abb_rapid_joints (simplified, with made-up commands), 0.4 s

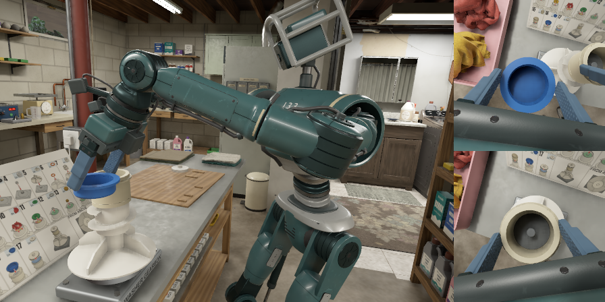R joints 97 2 -86 63 -105 88 66, 591 25 290, 37 -3 -93, -9 -100 0, 88. L joints 92 40 -73 77 -93 79 1, 620 196 338, 40 -29 -87, -59 -81 0, 84. Torso joints 432. Base. Camera 603 745 507, -39 -89 -22, -92 39 5
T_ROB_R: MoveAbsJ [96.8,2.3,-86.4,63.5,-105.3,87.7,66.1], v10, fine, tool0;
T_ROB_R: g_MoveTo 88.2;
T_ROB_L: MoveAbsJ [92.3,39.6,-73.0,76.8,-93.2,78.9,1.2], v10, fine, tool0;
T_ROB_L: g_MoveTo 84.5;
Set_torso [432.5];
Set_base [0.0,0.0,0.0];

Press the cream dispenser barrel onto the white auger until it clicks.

T_ROB_R: MoveAbsJ [95.6,1.6,-87.0,61.9,-105.0,87.3,65.8], v30, fine, tool0;
T_ROB_R: g_MoveTo 78.6;
T_ROB_L: MoveAbsJ [92.3,39.1,-73.0,75.8,-93.1,79.0,0.7], v10, fine, tool0;
T_ROB_L: g_MoveTo 74.7;
Set_torso [431.2];
Set_base [-0.1,-0.1,0.0];
